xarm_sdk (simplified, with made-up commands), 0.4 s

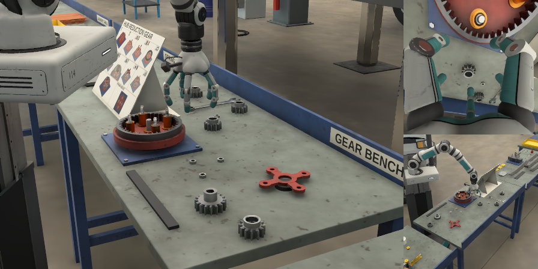R 266 556 109, 0 0 -100, 2 100 0, 121, tips 0 -71 147, 63 -20 147, 40 54 147, -40 55 147, -63 -21 147. Base. Camera 544 -899 584, -16 92 -37, 99 16 -2
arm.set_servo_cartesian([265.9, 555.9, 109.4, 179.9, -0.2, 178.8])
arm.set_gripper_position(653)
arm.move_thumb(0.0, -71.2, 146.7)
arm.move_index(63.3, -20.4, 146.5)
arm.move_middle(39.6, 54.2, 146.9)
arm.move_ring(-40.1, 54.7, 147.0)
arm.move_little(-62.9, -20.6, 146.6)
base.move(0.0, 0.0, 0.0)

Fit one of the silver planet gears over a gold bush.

arm.set_servo_cartesian([297.2, 589.5, 83.2, 180.0, 0.2, 178.4])
arm.set_gripper_position(494)
arm.move_thumb(0.0, -58.5, 146.7)
arm.move_index(45.9, -14.7, 146.5)
arm.move_middle(28.6, 39.9, 146.9)
arm.move_ring(-29.2, 40.5, 147.0)
arm.move_little(-45.5, -14.4, 146.6)
base.move(0.0, 0.1, 0.0)
